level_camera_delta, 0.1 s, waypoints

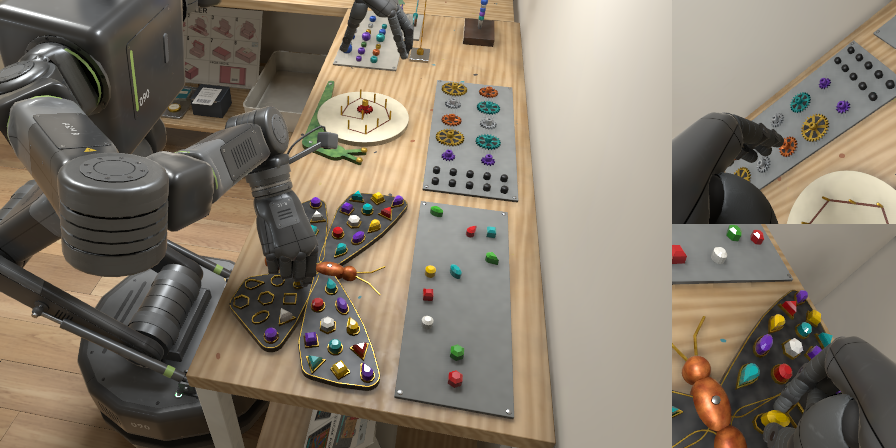R -54 653 569, 0 100 0, 41 0 -91, 1, tips 15 36 124, 15 60 125, 7 44 66, -10 41 59, -21 41 54. L 74 506 1013, 0 100 0, -98 0 20, 96, tips 15 12 123, 21 -106 124, 4 -106 125, -13 -107 122, -28 -104 102. Base. Camera 1467, 0 69 72, 100 0 0

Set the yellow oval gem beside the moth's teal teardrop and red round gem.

R500500500500500500499t501507498i501493498m500500501r501500501l500500500 L500500499 B500500500
